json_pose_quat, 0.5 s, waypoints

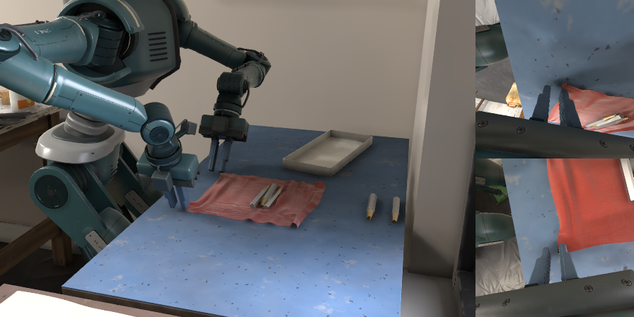R 231 -296 20, 7 43 -90, 99 -17 0, 16. L 269 -72 20, -9 -51 -85, 99 -15 -1, 16. Base. Camera 502 -1341 475, -13 94 -32, 99 15 1
{"right": {"position": [0.231, -0.296, 0.020], "rotation": [0.143, -0.744, -0.630, -0.171], "gripper": 0.016}, "left": {"position": [0.269, -0.072, 0.020], "rotation": [0.171, 0.730, 0.628, -0.210], "gripper": 0.016}, "base": [0.000, 0.000, 0.000]}

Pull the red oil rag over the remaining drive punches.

{"right": {"position": [0.224, -0.294, 0.047], "rotation": [0.146, -0.744, -0.629, -0.172], "gripper": 0.022}, "left": {"position": [0.273, -0.080, 0.056], "rotation": [0.160, 0.732, 0.632, -0.197], "gripper": 0.060}}
